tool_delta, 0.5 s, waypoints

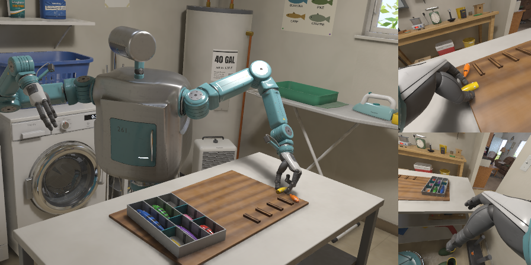R -464 433 1371, 45 88 13, 27 0 -96, 96, tips 15 -12 123, 21 106 124, 4 106 125. L 358 650 1414, -35 87 -35, -71 -1 70, 12, tips 17 -27 125, 16 -65 125, 7 -44 68. Base. Camera 674, 2 31 95, 100 -7 0

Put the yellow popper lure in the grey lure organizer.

R500500500 L489500491500486500505t499504500i499497500m500500499 B500500500
